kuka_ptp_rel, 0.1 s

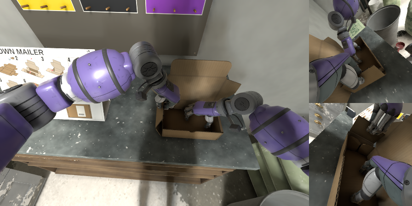R joints 33 46 -27 102 68 -59 -39, 430 -195 17, 1 0 -100, 51 86 1, 70, tips 16 4 125, 21 88 126, 4 89 125, -13 90 122. L joints 82 21 -72 101 64 -78 -21, 437 -37 129, 14 26 -96, 1 96 26, 0, tips 15 -42 122, 19 -53 124, 4 -55 125, -12 -57 122. Torso joints 462. Base. Head -2 54. Camera 144 -1 559, 58 -2 -81, -3 -100 0

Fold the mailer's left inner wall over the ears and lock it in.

R: PTP_REL {A1 0.00, A2 -0.01, A3 -0.01, A4 0.04, A5 -0.05, A6 -0.01, A7 0.06}
R: GRIP(55.2)
R: SET_thumb({thumb_x 0.0, thumb_y 2.0, thumb_z 0.0})
R: SET_index({index_x 0.0, index_y -2.0, index_z 0.0})
R: SET_middle({middle_x 0.0, middle_y -1.0, middle_z 0.0})
L: PTP_REL {A1 1.03, A2 -3.28, A3 -1.36, A4 -2.15, A5 -1.15, A6 -2.12, A7 1.72}
